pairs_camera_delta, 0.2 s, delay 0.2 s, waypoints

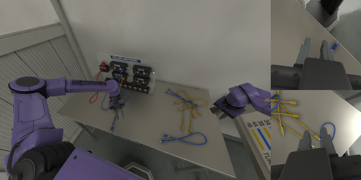R 479 140 518, 25 59 77, 42 65 -63, 25. L -101 180 611, 20 95 23, -95 24 -18, 25. Base. Head 20 46. Camera 692, 0 -70 -72

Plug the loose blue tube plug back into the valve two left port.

R: position x=+0 y=+0 z=+1 | L: position x=-61 y=+63 z=+40 rotation rx=+1.0 ry=+11.0 rz=+15.1 | base forward=+0 left=+0 turn_left=+0.0 | head pan=-0.1 tilt=+0.0
